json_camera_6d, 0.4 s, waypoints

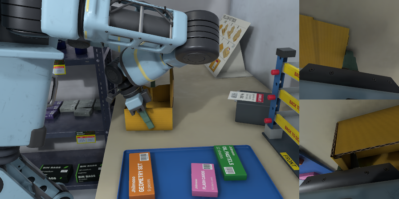R 3 80 893, 45 82 34, 5 -40 91, 9. L 16 -71 1272, 4 90 43, 8 -43 90, 0. Base. Camera 454, -5 -92 -40
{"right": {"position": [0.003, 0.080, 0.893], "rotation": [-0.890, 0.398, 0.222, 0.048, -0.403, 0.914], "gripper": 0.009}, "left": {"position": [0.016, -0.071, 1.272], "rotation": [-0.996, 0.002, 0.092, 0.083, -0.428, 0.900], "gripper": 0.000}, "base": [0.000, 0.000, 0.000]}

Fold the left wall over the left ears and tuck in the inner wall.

{"right": {"position": [0.003, 0.087, 0.895], "rotation": [-0.891, 0.398, 0.221, 0.047, -0.402, 0.914], "gripper": 0.006}, "left": {"position": [0.014, -0.070, 1.267], "rotation": [-0.963, 0.200, 0.179, 0.077, -0.434, 0.898], "gripper": 0.000}, "base": [0.000, 0.000, 0.000]}
